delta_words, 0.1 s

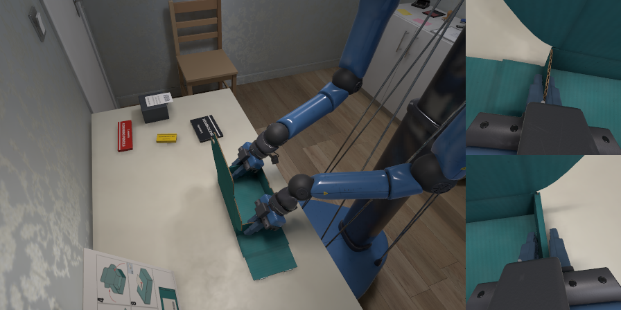R 12 789 647, -62 78 -9, -29 -13 95, 22. L 59 799 426, -64 75 -19, -28 0 96, 6. Base. Camera 825, 1 73 68, 100 -1 0

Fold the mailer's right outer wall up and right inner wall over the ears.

R left 3 down 13 away 5 tipaway 1 close 1 L right 2 down 8 near 1 tipnear 1 tipleft 1 close 6 B500500500
